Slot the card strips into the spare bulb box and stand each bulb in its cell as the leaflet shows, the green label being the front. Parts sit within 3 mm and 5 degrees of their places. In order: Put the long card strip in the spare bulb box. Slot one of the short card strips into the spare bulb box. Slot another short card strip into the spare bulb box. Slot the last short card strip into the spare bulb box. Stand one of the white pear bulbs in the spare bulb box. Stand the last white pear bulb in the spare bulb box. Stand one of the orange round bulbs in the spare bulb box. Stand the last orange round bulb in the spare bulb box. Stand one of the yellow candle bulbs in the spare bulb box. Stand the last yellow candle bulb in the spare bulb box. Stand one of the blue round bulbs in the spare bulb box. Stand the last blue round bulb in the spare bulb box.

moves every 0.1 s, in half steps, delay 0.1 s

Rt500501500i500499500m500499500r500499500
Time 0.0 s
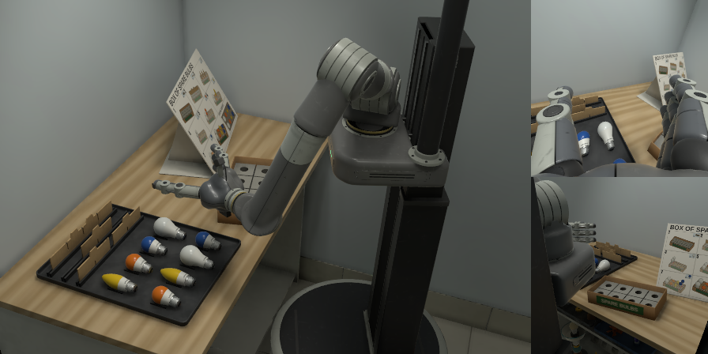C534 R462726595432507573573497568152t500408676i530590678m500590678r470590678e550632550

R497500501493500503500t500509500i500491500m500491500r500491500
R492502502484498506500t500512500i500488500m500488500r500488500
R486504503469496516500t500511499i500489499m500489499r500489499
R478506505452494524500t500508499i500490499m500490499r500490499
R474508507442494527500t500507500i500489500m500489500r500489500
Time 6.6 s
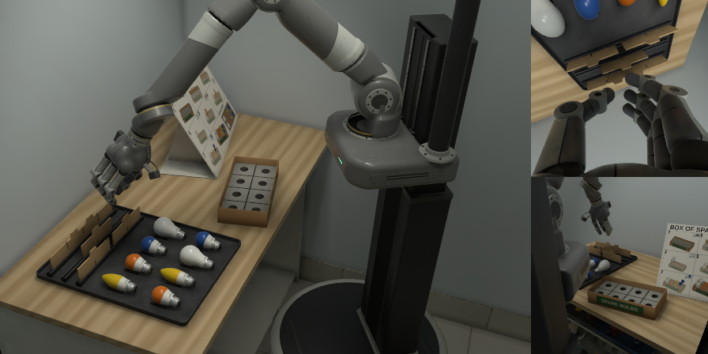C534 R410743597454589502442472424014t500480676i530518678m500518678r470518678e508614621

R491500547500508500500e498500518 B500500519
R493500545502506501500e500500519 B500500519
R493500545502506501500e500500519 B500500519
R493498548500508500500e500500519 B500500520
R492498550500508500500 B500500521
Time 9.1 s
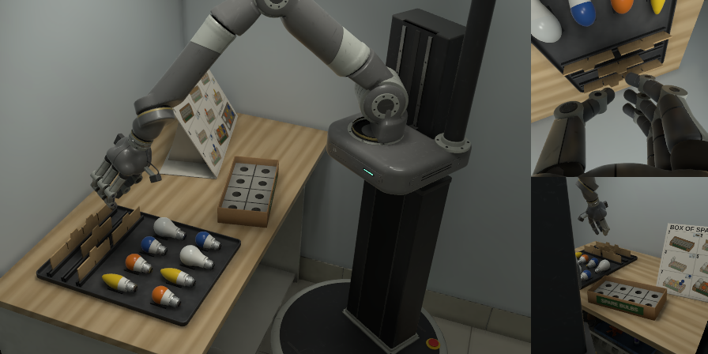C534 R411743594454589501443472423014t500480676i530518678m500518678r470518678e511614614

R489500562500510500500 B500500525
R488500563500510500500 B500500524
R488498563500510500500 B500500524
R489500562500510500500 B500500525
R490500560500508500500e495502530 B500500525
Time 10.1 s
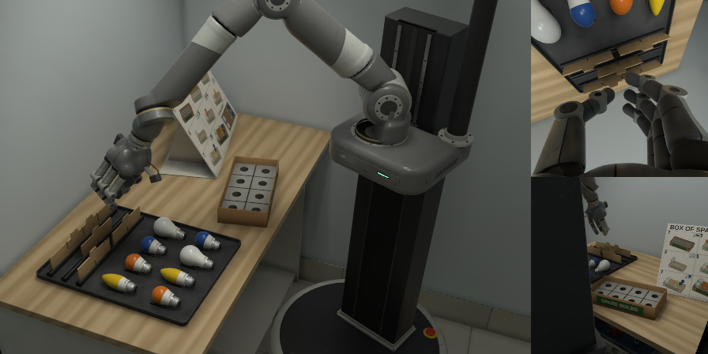C534 R410743593454589501444471423014t500480676i530518678m500518678r470518678e512615614

R491500558500510500500e497502524 B500500524
R488500559500510500500e498502522 B500500524
R488500559500510500500e498502522 B500500524
R488498559500508500500e497502524 B500500523
R489498562500508500500 B500500523
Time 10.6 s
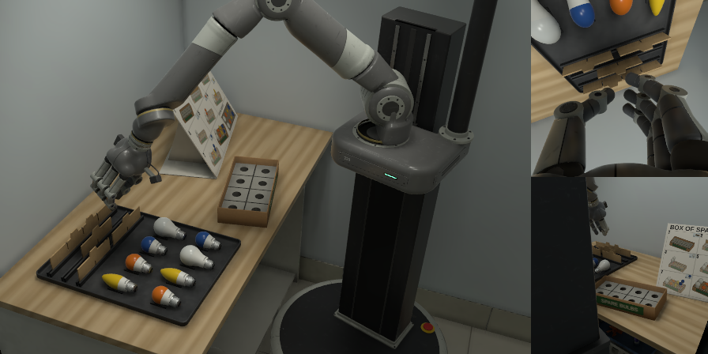C534 R411743593454589501444472423014t500480676i530518678m500518678r470518678e512615613

R490500560500510500500 B500500523
R491500556500510500500 B500500522
R491500556500510500500 B500500522
R489500557500508500500 B500500522
R491500556500508500500 B500500522
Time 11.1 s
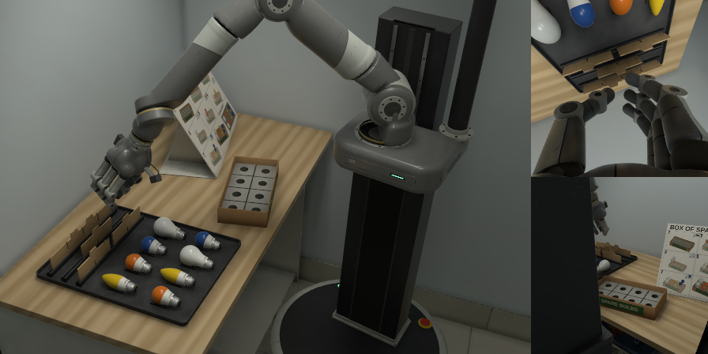C534 R411743593454589501443471423014t500480676i530518678m500518678r470518678e513616613

R490500553500508500500 B500500521
R489500555502510501500 B500500520
R489498555502510501500 B500500520
R491498551500508500500 B500500520
R492500550500508500500 B500500520
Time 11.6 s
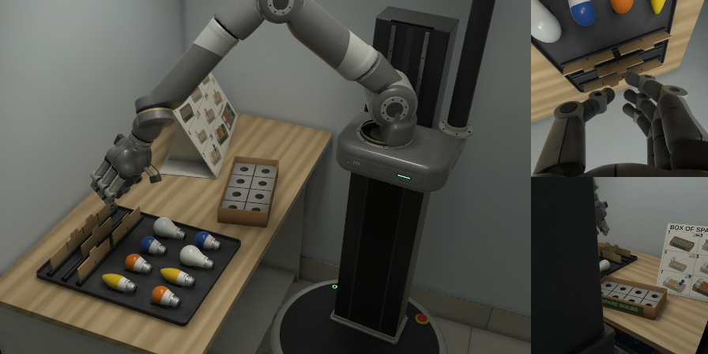C534 R410743594454589501443472423014t500480676i530518678m500518678r470518678e514616612

R492500550500508500500 B500500519
R491500547500506500500 B500500518
R490500548500508500500 B500500518
R491500547500508500500 B500500518
R493500545501508498500 B500500517
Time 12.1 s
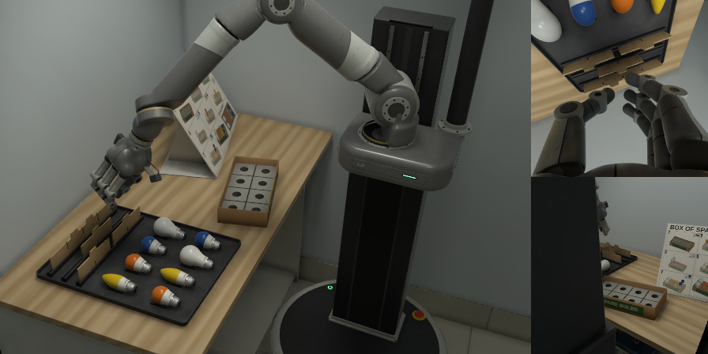C534 R410743594454589501443471423014t500480676i530518678m500518678r470518678e514617612

R494500543500506500500 B500500516
R492500542500506500500 B500500516
R492500542500506500500 B500500516
R492500538500506500500 B500500515
R494498539500506500500 B500500514
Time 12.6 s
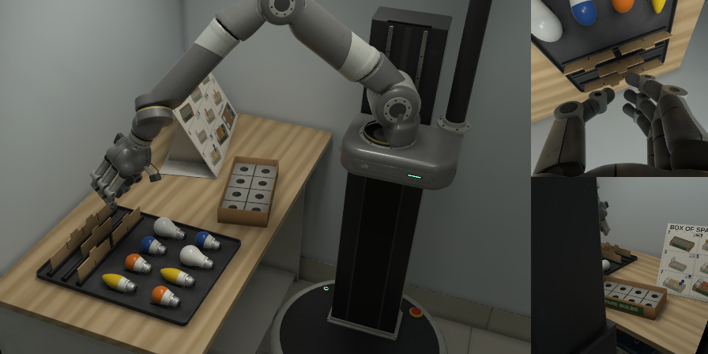C534 R410743595454589501443472423014t500480676i530518678m500518678r470518678e515618612

R494498539500506500500 B500500514
R492500538502506501500 B500500514
R493500533502506501500 B500500513
R494500532500506500500 B500500512
R495500535500506500500 B500500511
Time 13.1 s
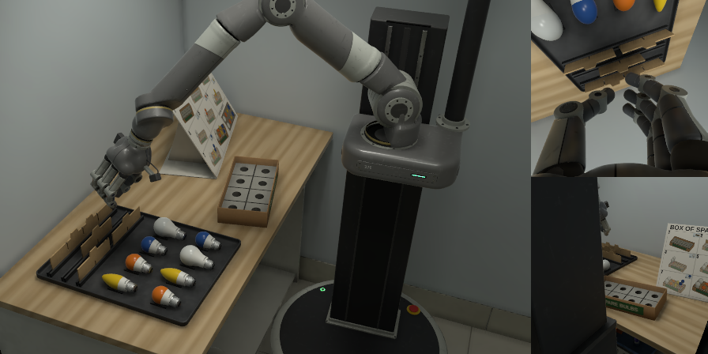C534 R410743595454589502443472423014t500480676i530518678m500518678r470518678e515618612

R496500533500504500500 B500500511
R494498527500504500500 B500500510
R495498526500504500500 B500500510
R495500526500504500500 B500500509
R497500524500504500500 B500500508
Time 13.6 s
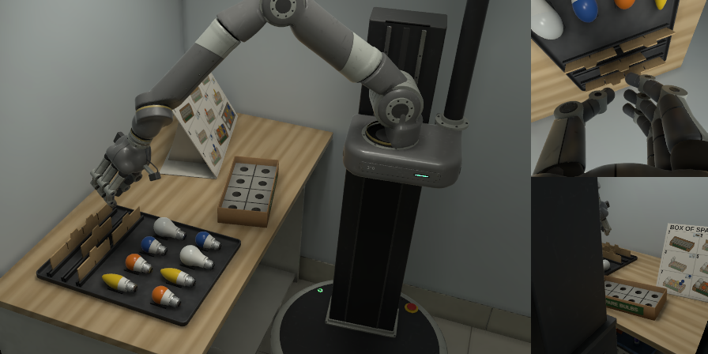C534 R410743596454589502443472423014t500480676i530518678m500518678r470518678e515618612

R497500524500504500500 B500500507
R496500521500504500500 B500500507
R497500519e499502513 B500500507
R496498517500502500500e499502513 B500500506
R498498515500504500500e499500509 B500500505
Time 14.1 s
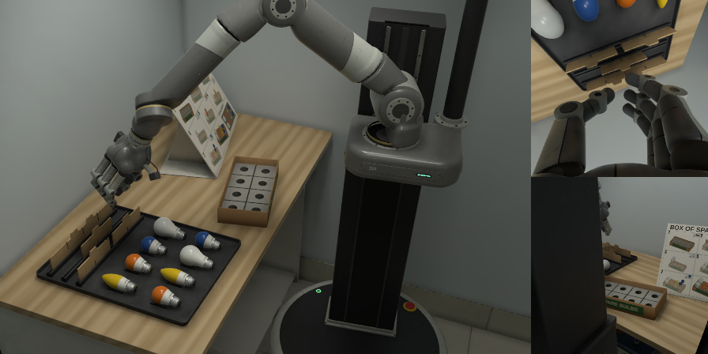C534 R410743597454589502442472423014t500480676i530518678m500518678r470518678e515619613

R498500515 B500500504
R499500513500502500500 B500500503
R498500511 B500500503
R499500509
R500500507500502500500 B500500501
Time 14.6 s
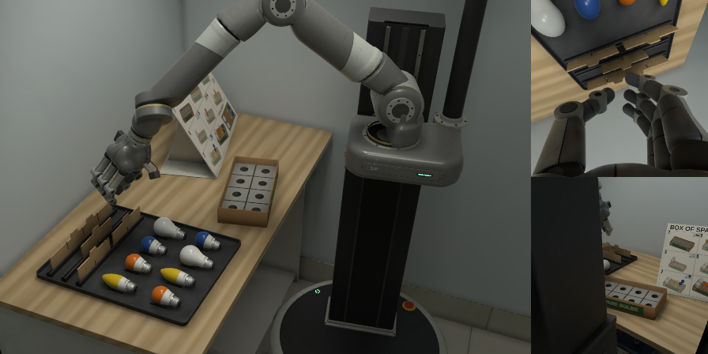C534 R410743598454589502442472424014t500480676i530518678m500518678r470518678e515619614

R500500507
R497500524500504500500
R495500535500506500500 B501500500
R498500525 B502500500
R502500508 B503500500
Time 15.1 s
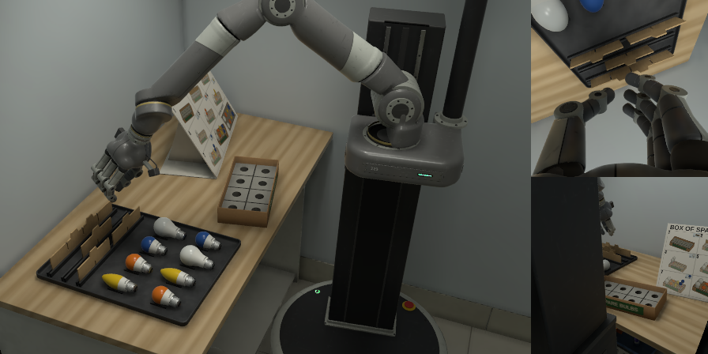C534 R409743603454589504439472426014t500480676i530518678m500518678r470518678e515619615

R502498504 B504500500
R501498510 B505500500
R501500513 B506500500
R503500514 B506500500
R503500514 B507500500
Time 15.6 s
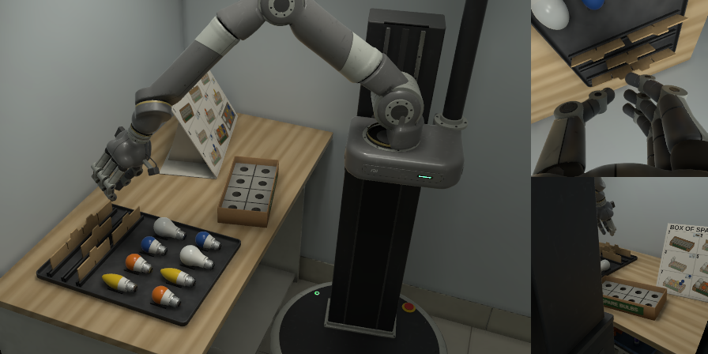C534 R409743603454589504439472426014t500480676i530518678m500518678r470518678e515618614

R504500517 B508500500
R504500517 B509500500
R504498519 B510500500
R505498522 B511500500
R503500521 B512500500
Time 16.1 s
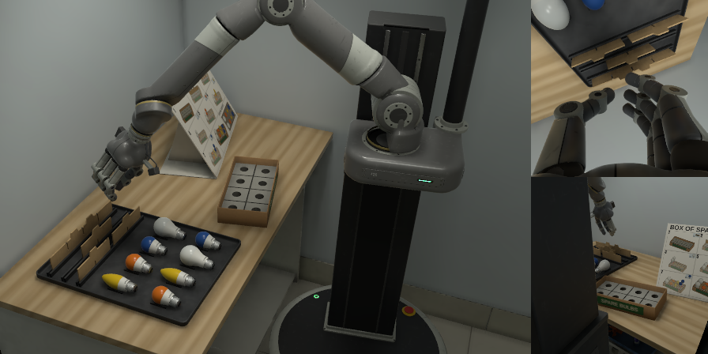C534 R409743603454589504439472426014t500480676i530518678m500518678r470518678e515618612

R504502524 B512500500
R505500525 B513500500
R504498527 B514500500
R504500527 B514500500
R506502528 B514500500
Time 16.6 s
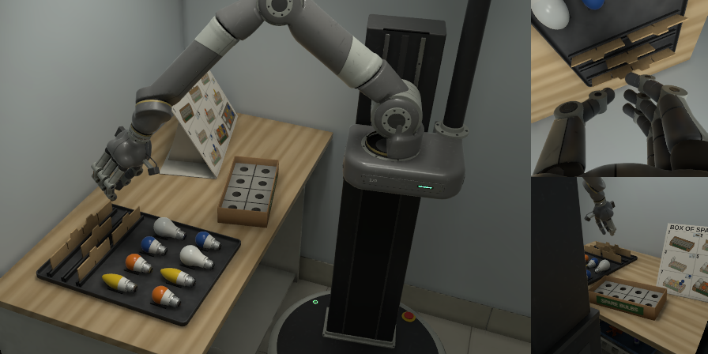C534 R409743603454589504439472426014t500480676i530518678m500518678r470518678e515617610

R506500532 B515500500
R507500530 B515500500
R505500529 B516500500
R506500532 B516500500
R506500532 B516500500
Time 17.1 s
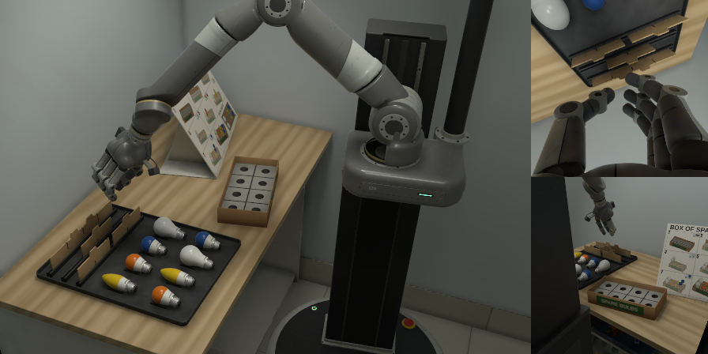C534 R409743603454589504439472426014t500480676i530518678m500518678r470518678e515617607

R506498532 B516500500
R506498535 B517500500
R506500532 B517500500
R506500532 B517500500
R507500533 B517500500
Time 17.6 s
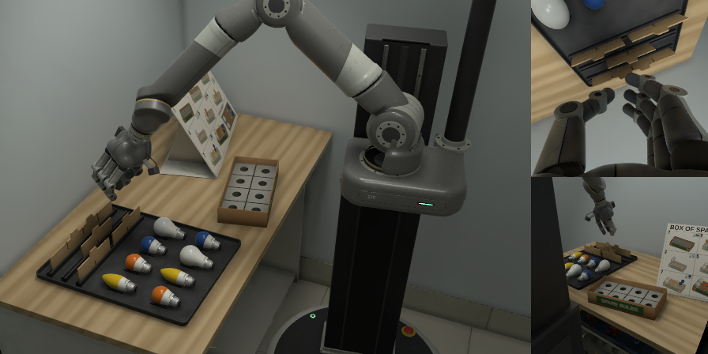C534 R409743603454589504439472426014t500480676i530518678m500518678r470518678e515617604

R507500533 B517500500
R506500532 B516500500
R506500532 B516500500
R506500532 B516500500
R507500530 B516500500
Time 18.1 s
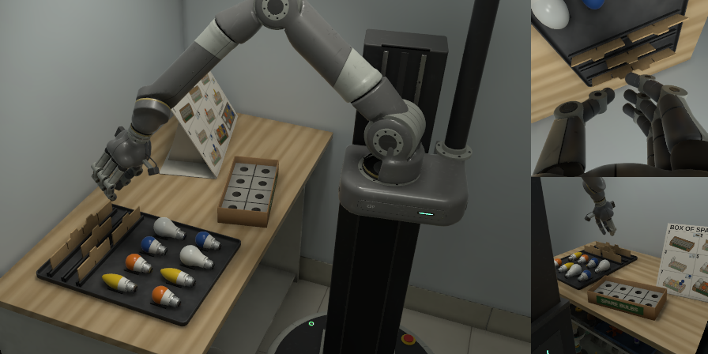C534 R409743603454589504439472426014t500480676i530518678m500518678r470518678e515617601

R506500528 B516500500
R507500530 B515500500
R505500529 B514500500
R505500529 B514500500
R504500527 B514500500
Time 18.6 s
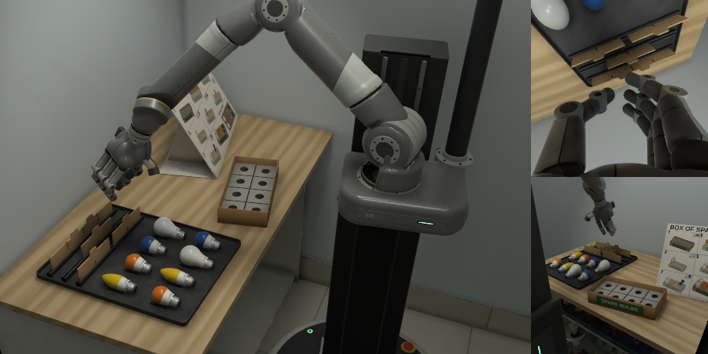C534 R409743603455589504439472426014t500480676i530518678m500518678r470518678e516618599

R504500524 B513500500
R504498524 B512500500
R504498524e505500508 B511500500
R503500521e502500501 B511500500
R503500518e502498501 B510500500
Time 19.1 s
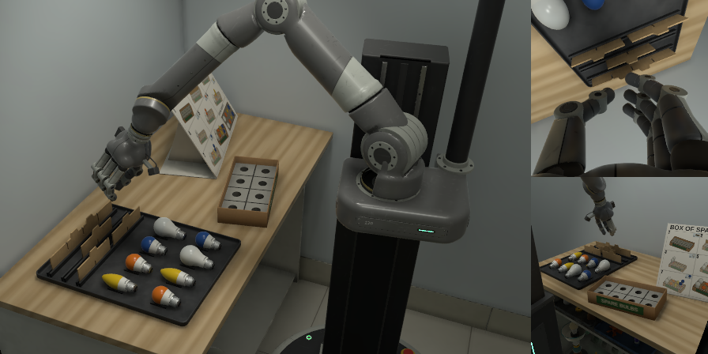C534 R409743603455589504439472426014t500480676i530518678m500518678r470518678e516618595

R504498519e502498501 B509500500
R504498519e503498499 B509500500
R503500514e502500501 B508500500
R502500511 B507500500
R504500512e500500500 B506500500
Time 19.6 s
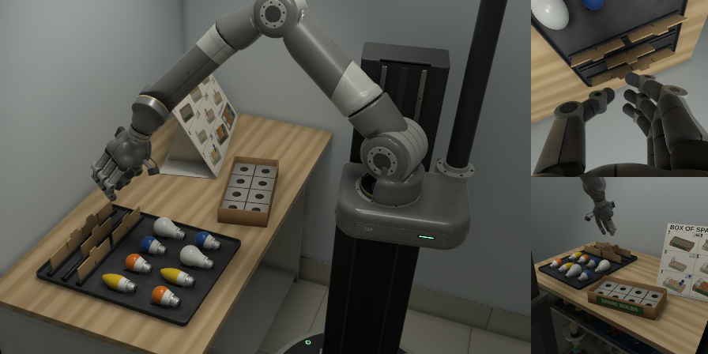C534 R409743603454589504439472426014t500480676i530518678m500518678r470518678e515618591

R502500511e499500497 B505500500
R501500506e498500499 B503500500
R501500506 B503500500
hold
hold
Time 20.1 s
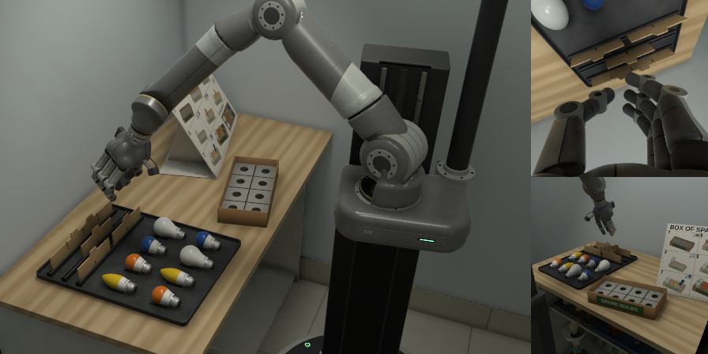C534 R409743603454589504439472426014t500480676i530518678m500518678r470518678e515618589

hold
R500500500
B500500499
R499500497500498500500 B500500497
R499500497 B500500496
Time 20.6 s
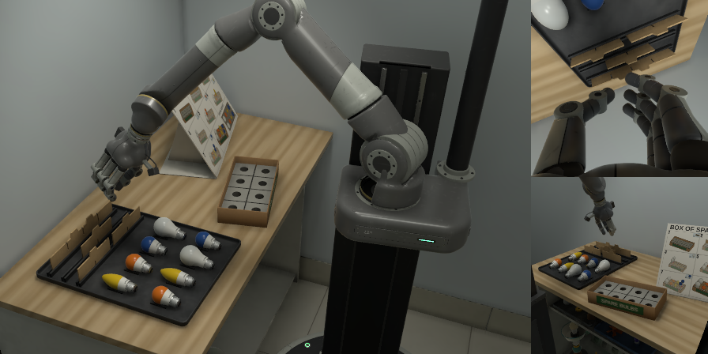C534 R409743603454589504439472426014t500480676i530518678m500518678r470518678e515618589

R500500496 B500500496
R498500492 B500500496
R498498489500498500500 B500500495
R498498489 B500500493
R499500490500498500500 B500500493
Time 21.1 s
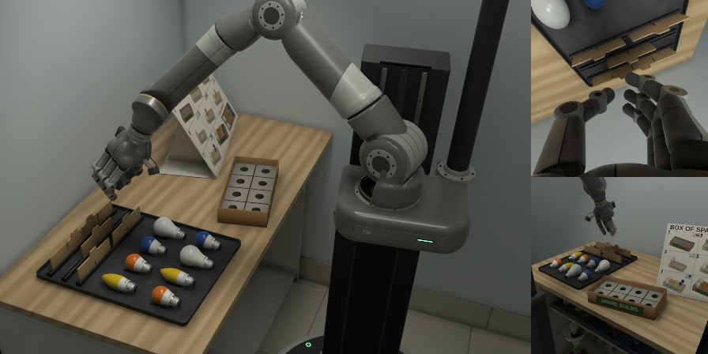C534 R409743604455589504439472426014t500480676i530518678m500518678r470518678e515618590

R498500485 B500500493
R496500481500496500500 B500500492
R496500481 B500500491
R496500483500498500500 B500500490
R497498479500496500500 B500500489
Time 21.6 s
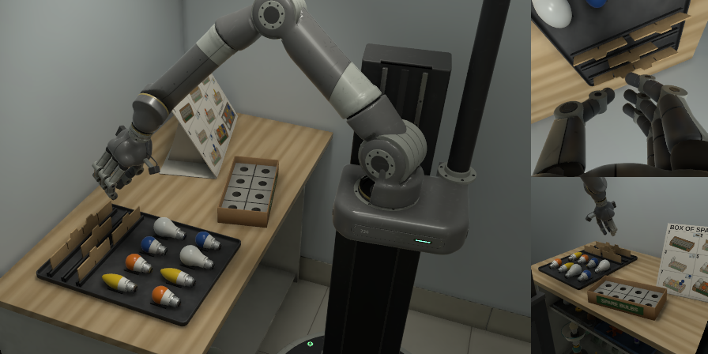C534 R409743605455589504438472426014t500480676i530518678m500518678r470518678e515618590

R496500476500496500500 B500500489
R495500475500496500500 B500500489
R494500472500496500500 B500500488
R494500472500496500500 B500500486
R495500471500494500500 B500500486
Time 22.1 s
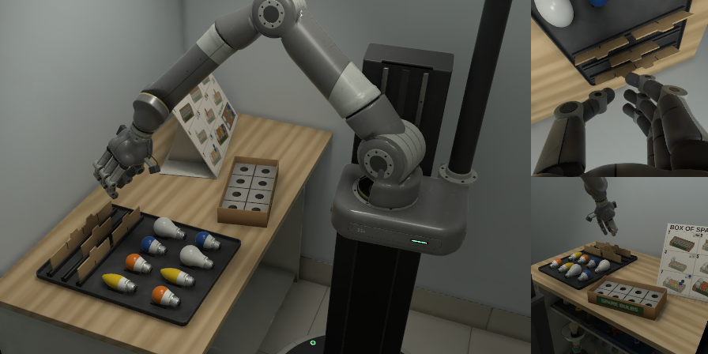C534 R410743606455589505438472427014t500480676i530518678m500518678r470518678e515617590

R493500470500494500500 B500500486
R491500466499494502500 B500500485
R492500464499494502500 B500500484
R495500463500494500500 B500500484
R493498462500494500500 B500500484
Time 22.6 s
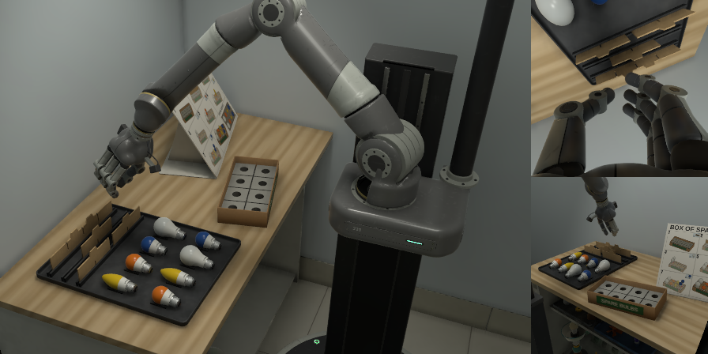C534 R410743607454589505438472427014t500480676i530518678m500518678r470518678e515617591

R492500461500494500500 B500500483
R492500461500494500500 B500500482
R491500459500492500500 B500500482
R490498456500492500500 B500500481
R490500456500492500500 B500500481
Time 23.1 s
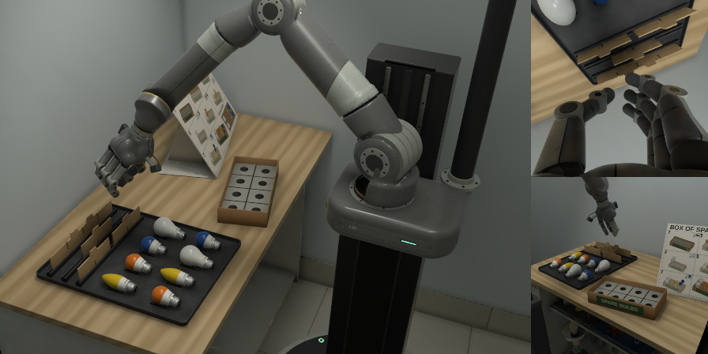C534 R410743607454589505438472427014t500480676i530518678m500518678r470518678e514616592

R490500456500492500500 B500500480
R490500453500492500500 B500500480
R490498453500492500500 B500500479
R491500451500492500500 B500500479
R491500451500492500500 B500500479
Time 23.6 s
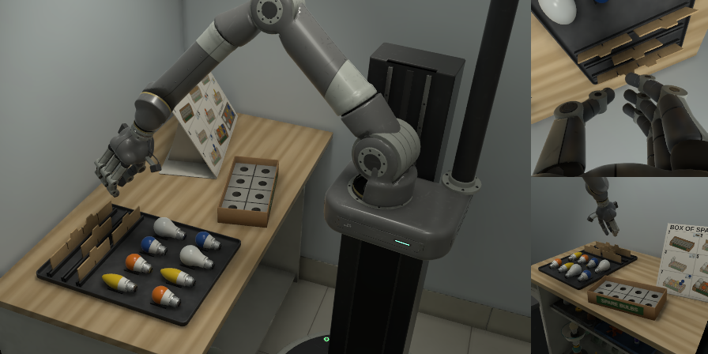C534 R410743608454589505438472427014t500480676i530518678m500518678r470518678e514616592

R490500449500492500500 B500500478
R488498448500492500500 B500500478
R488498448500492500500 B500500478
R487500446498490499500 B500500477
R487500446498490499500 B500500476
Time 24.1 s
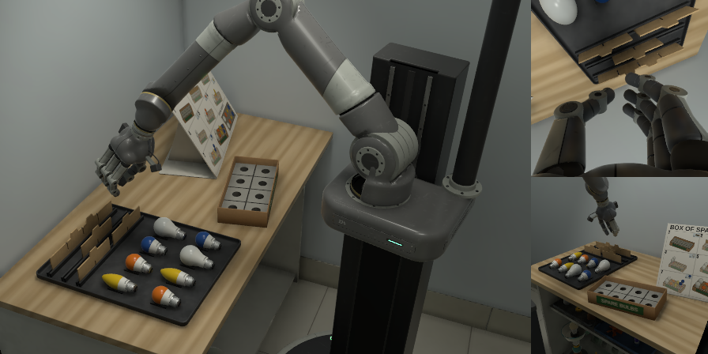C534 R410743608454589505437472427014t500480676i530518678m500518678r470518678e513615593

R488500448500492500500 B500500477
R489500443500490500500 B500500477
R488500440500490500500 B500500476
R488500445500490500500 B500500476
R488500445500490500500 B500500476
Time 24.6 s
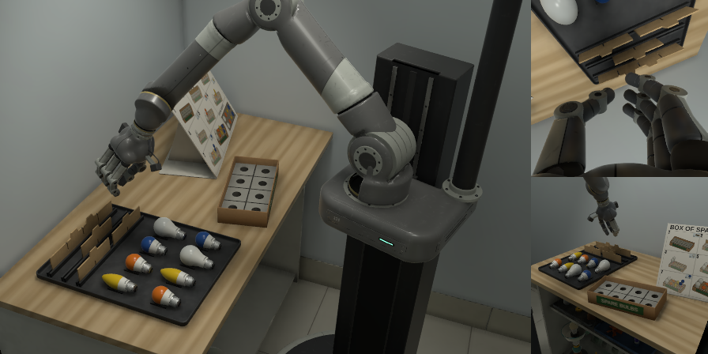C534 R410743608455589505437472427014t500480676i530518678m500518678r470518678e513614594

R487500442499490502500 B500500476
R487500442499490502500 B500500476
R487500442500492500500 B500500475
R488500440500490500500 B500500475
R488498440500490500500 B500500475
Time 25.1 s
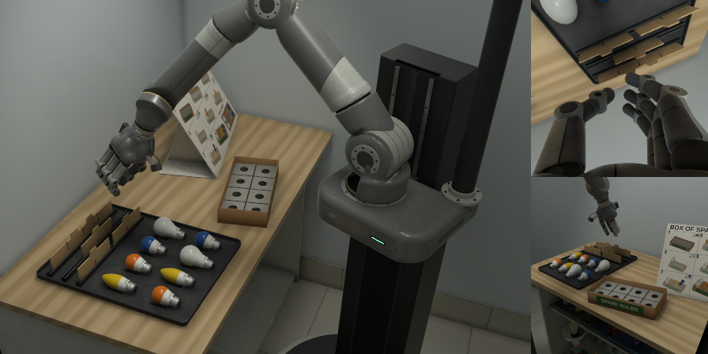C534 R410743609454589505437472428014t500480676i530518678m500518678r470518678e512614594

R487498442500490500500 B500500475
R487500439500490500500 B500500476
R487500439500490500500 B500500476
R487498439500490500500 B500500475
R487500442500490500500 B500500475
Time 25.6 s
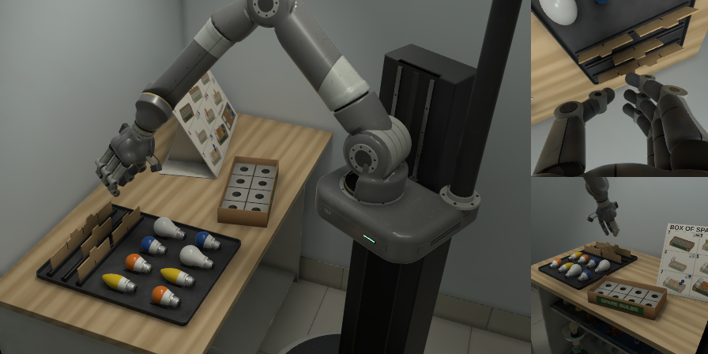C534 R410743608454589505437472427014t500480676i530518678m500518678r470518678e512613594

R487500442500490500500 B500500476
R487500439500490500500 B500500476
R487500439500490500500 B500500476
R487500442498490499500 B500500475
R487500442498490499500 B500500476
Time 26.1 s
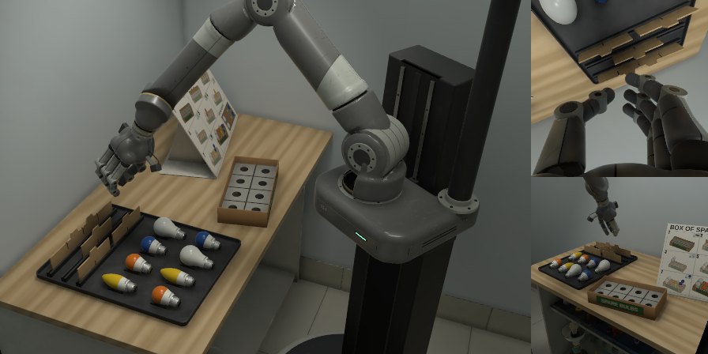C534 R410743608454589505437472427014t500480676i530518678m500518678r470518678e511612595

R487500442500490500500 B500500476
R488500440500490500500 B500500477
R487500442500490500500 B500500477
R488500445500490500500 B500500477
R488500445500490500500 B500500477
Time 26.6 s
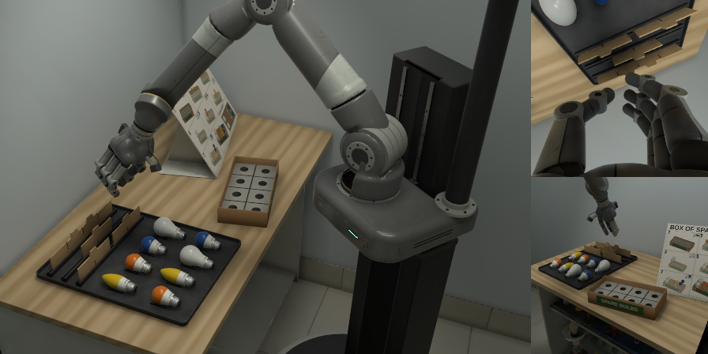C534 R410743608455589505437472427014t500480676i530518678m500518678r470518678e510612595

R489498443499492502500 B500500477
R488498445499492502500 B500500478
R488500445500490500500 B500500478
R488500445500490500500 B500500479
R488500448500492500500 B500500479
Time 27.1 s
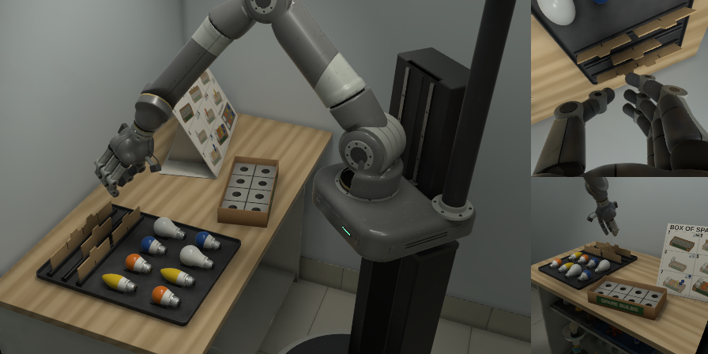C534 R410743607454589505438472427014t500480676i530518678m500518678r470518678e510611596

R488500448500492500500 B500500479
R489500450500492500500 B500500480
R491500451500490500500 B500500481
R490500449500490500500 B500500481
R490498453500492500500 B500500481
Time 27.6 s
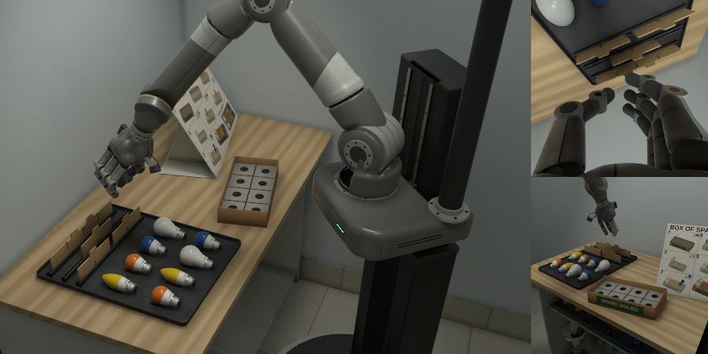C534 R410743606454589505438472427014t500480676i530518678m500518678r470518678e509611595

R490500453500492500500 B500500481
R491500454500492500500 B500500482
R490500456498492499500 B500500483
R490500456498494499500 B500500484
R491500459500494500500 B500500484
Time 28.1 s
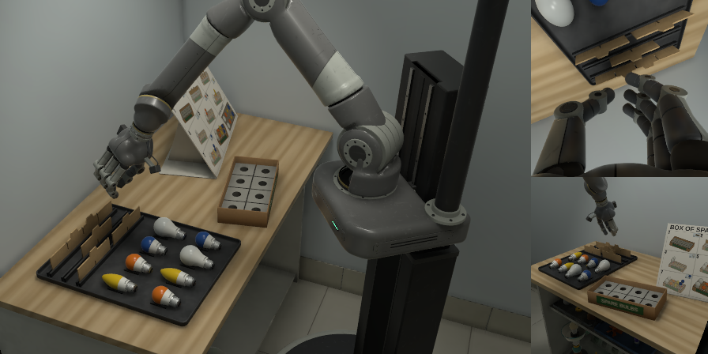C534 R410743606455589504438472426014t500480676i530518678m500518678r470518678e509610596

R493500460500494500500 B500500484
R493500462500494500500 B500500485
R492500464500492500500 B500500486
R492500461500492500500 B500500487
R492500464500494500500 B500500487
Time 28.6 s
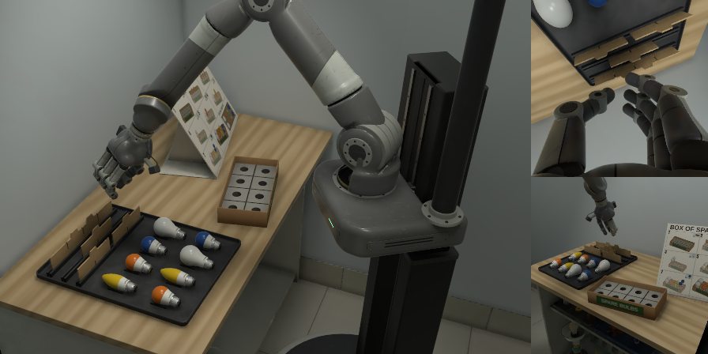C534 R409743605455589504439472426014t500480676i530518678m500518678r470518678e508610596

R494500468500496500500 B500500487
R495500471499496502500 B500500488
R494500468499494502500 B500500489
R495500471500494500500 B500500490
R494498472 B500500491
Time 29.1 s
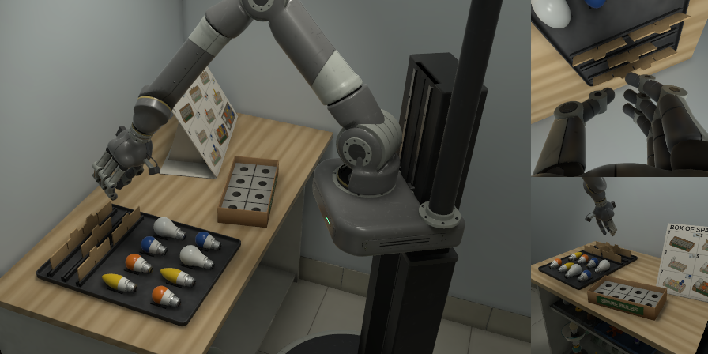C534 R409743604454589504439472426014t500480676i530518678m500518678r470518678e508610596

R495498475500496500500 B500500491
R496500476 B500500492
R496502481500496500500 B500500493
R496500481500496500500 B500500493
R496498481 B500500494
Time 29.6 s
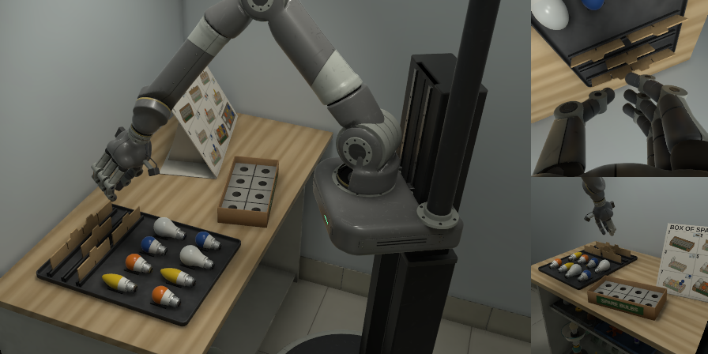C534 R409743603454589504440472425014t500480676i530518678m500518678r470518678e508610595

R496498483500498500500 B500500495
R497500486500496500500 B500500495
R498500489 B500500496
R499500490 B500500497
R498500489500498500500
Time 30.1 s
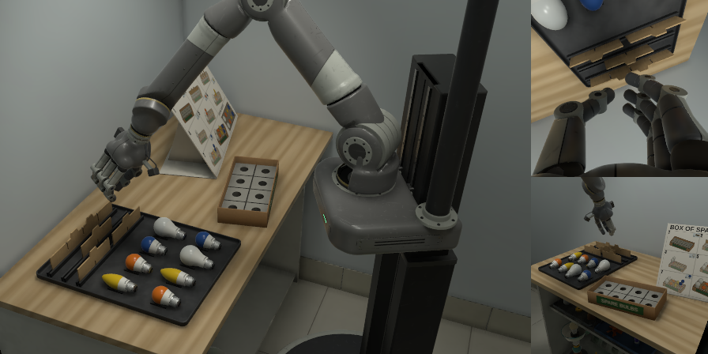C534 R409743602454589503440472425014t500480676i530518678m500518678r470518678e508610595

R498500492 B500500499
R499500494
hold
R500500496
hold
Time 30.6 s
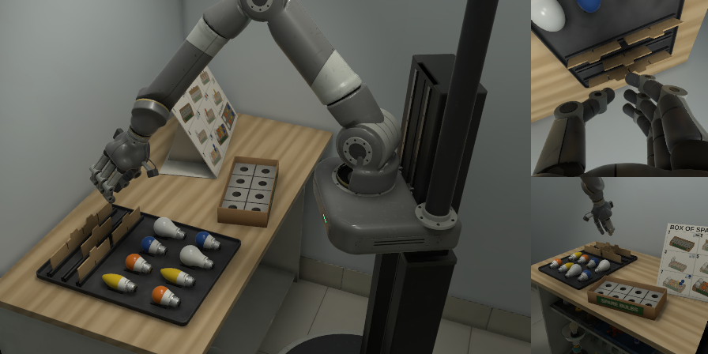C534 R408743600454589503440472425014t500480676i530518678m500518678r470518678e507610594

hold
R495502497497508501500
R488506492493518500500
R479512484487530501500
R471514482483542501500
